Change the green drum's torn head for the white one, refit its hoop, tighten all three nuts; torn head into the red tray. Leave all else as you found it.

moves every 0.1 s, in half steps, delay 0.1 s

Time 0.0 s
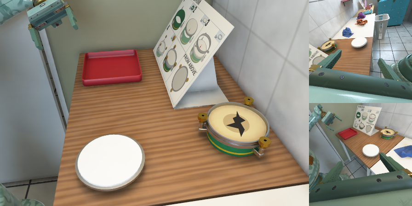C538 R425559299541546579591489460110e341560229 L431572418541540418412541476110e342575449

hold
B502497499
B507488495
B514477490
B521467487
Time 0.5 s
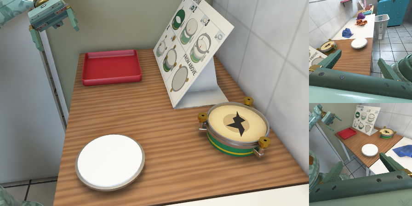C538 R426558293542546578590488458110e342560224 L434572412540539417412541477110e346575444

B525460484
B528454481
B529452480
B528453481
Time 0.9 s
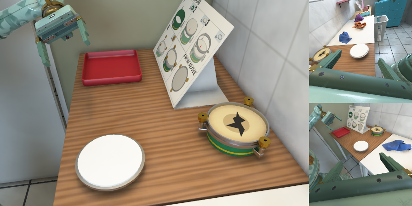C538 R434559267546546576588489454110e345560203 L448572386535540415410541482110e361575423

B526457482
B522464485
B516474490
B510485494
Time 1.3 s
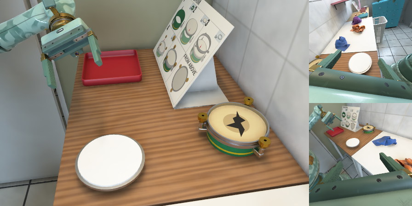C538 R438559246549546574586489450110e347560187 L458572363531540414410541486110e373575405

hold
hold
hold
hold
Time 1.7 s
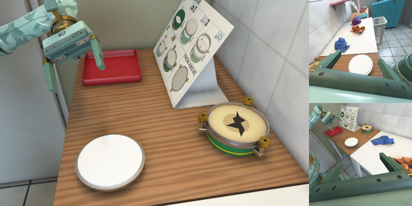C538 R439559245550546573585488449110e347560185 L458572363531539413410541487110e374575404

hold
hold
hold
L514476505506498500460
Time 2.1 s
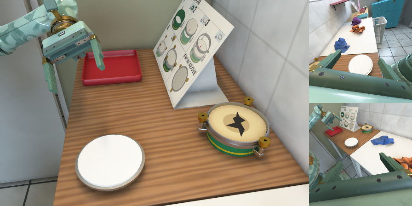C538 R439559245550546573585489449110e347560185 L458572362531540413410541487110e374575404

L532452507512498500460
L548436510518498503460
L560432512522496503470
L575448517522494503500e596454540
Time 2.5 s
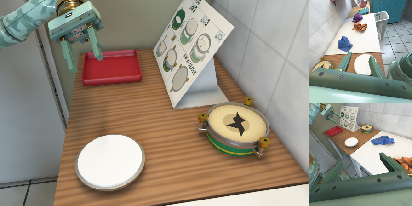C538 R439559245550546573585489449110e347561185 L468560364531551420409541490040e389568413

L587472518522494503500e595450528
L597488520522496501500e591446522
L601500522522496501500e588444514
L599504522522494503500e584448503
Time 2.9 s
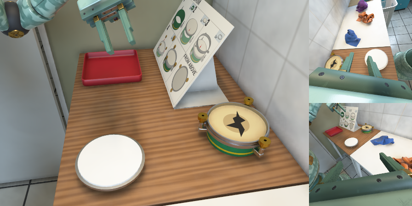C538 R439559245550546573585489449110e347560185 L489557368532564430408539494040e409556418

L601504522524494501500e584448493
L599504522524496501500e583450481
L597508522522496501500
L585534519524496503500
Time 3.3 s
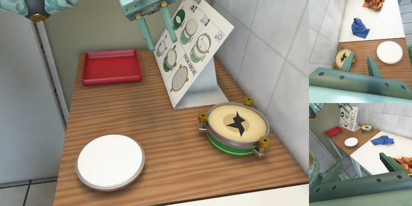C538 R439559245550546573585489449110e347561185 L511558373532576443407538498040e428545414

L569562517526496503500
L552582512524496501500
L538596510524496501500
L530602507524496503500
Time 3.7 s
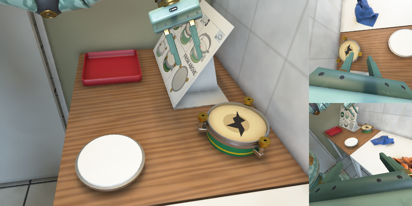C538 R439559245550546573585489449110e347561185 L523575377531585459406535502040e436543407

L526598507522496503500
L520584505518498503500
L514564505516500501500
L508534500e508500488
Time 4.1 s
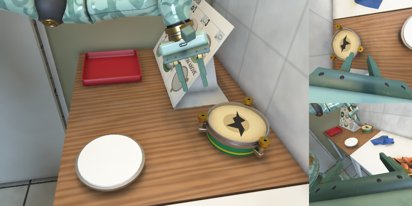C538 R439559245550546573585489449110e347561185 L528592378530591471406533505040e440545400

L502512498502500500500
hold
hold
hold
hold
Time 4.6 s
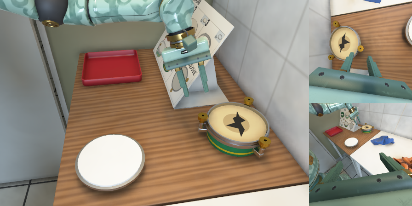C538 R439559245550546573585489449110e347560185 L529594378530591472406533505040e440545400

hold
L498500498
hold
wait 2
L504514496
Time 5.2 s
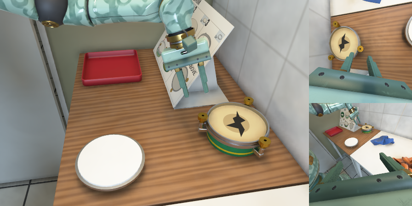C538 R439559245550546573585489449110e347560185 L528594378530591472406533505040e440545400

L510532490
L515544487
L517548485500502500500
L517548487
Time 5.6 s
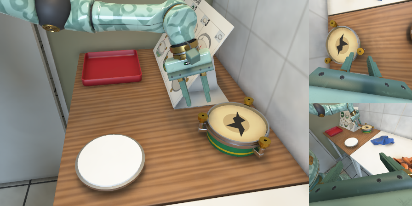C538 R439559245550546573585489449110e347560185 L532603375529591471405532506040e443546393

L512542488498500500500
L510532490
L508524492
L506520494
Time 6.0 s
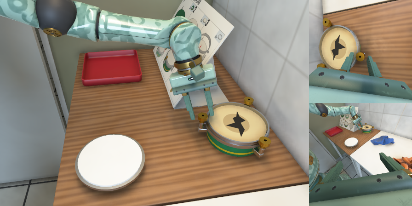C538 R439559245550546573585489449110e347560185 L534611373529591470405532506040e448545385

L504518494502500500500
L504514494
L504510496
hold
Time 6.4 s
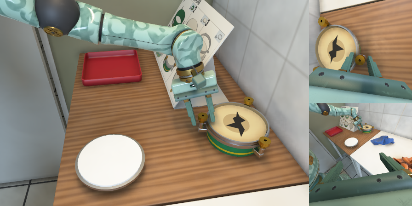C538 R439559245550546573585489449110e347560185 L535614372529591471405532506040e451542379

L500500500
hold
hold
L500500500500500500460
hold
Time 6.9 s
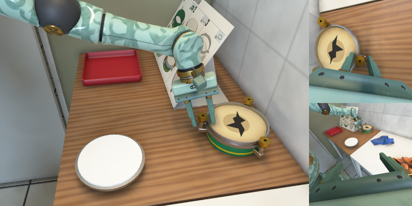C538 R439559245550546573585489449110e347560185 L535614372529591471405532506029e451541379

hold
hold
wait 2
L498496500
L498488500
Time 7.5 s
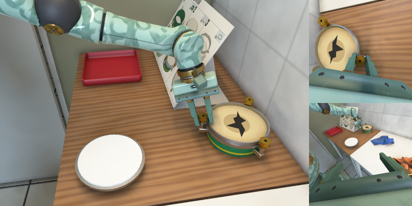C538 R439559245550546573585489449110e347560185 L535614372529591471405532505027e451542379

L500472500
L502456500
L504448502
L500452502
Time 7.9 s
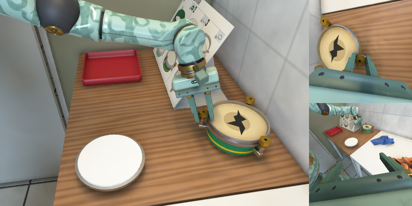C538 R439559245550546573585489449110e347560185 L535608372528592471405531506031e448543385

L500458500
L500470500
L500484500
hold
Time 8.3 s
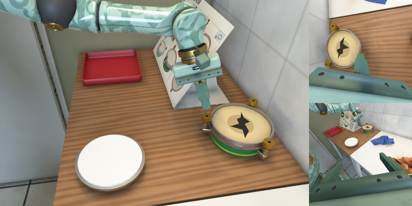C538 R439559245550546573585489449110e347560185 L535600372529591471405532506000e447542389

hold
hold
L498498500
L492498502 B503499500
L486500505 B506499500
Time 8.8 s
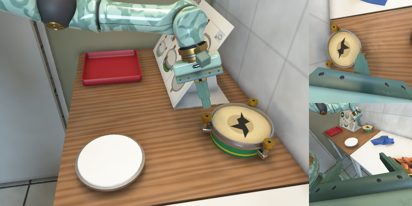C538 R439559244550546573585488449110e348560185 L535600372529591471405532506000e447543390

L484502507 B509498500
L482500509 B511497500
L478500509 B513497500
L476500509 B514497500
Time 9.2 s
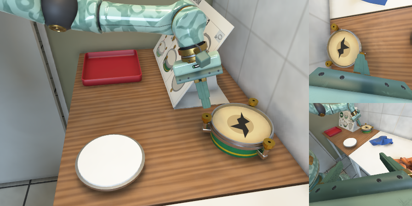C538 R443559242550546573585489449110e352560183 L535600372529591471405532506000e447546394

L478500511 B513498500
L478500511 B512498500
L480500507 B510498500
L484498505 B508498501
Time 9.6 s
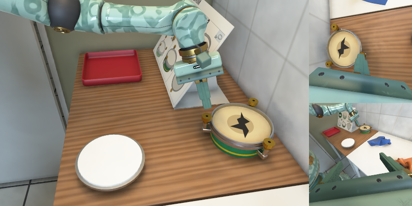C538 R449559241550546573585489449110e357560181 L535600372529591471405532506000e448547397

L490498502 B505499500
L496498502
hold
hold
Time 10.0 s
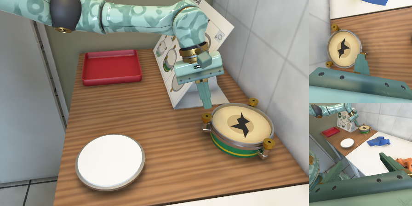C538 R450559240550546573585489449110e358560181 L535600372529591471405532506000e448548397

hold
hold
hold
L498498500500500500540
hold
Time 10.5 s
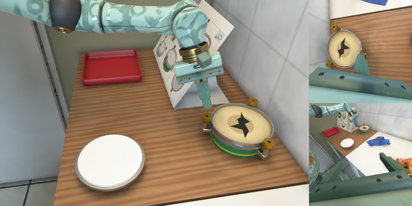C538 R450559240550546573585489449110e358560181 L535600372529591471405532506000e448547397

L500500500
hold
hold
L500510504
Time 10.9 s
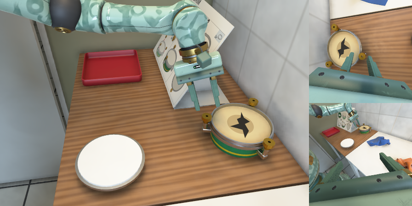C538 R450559240550546573585489449110e358560181 L535600372529591471405532506040e448547397

L500524506500502500500
L502534506
L504540506500502500500
L504536502
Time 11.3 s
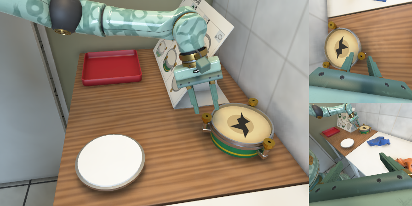C538 R450559240550546573585489449110e358560181 L536606373528591470405532507040e449549395

L504528498500502498500
L504520494
L504518494
L506516494
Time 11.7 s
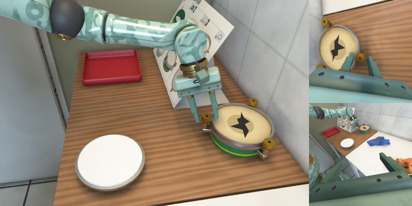C538 R450559240550546573585489449110e358560181 L537612372529591470406532508040e450550391

L504512494
L502506498
hold
hold
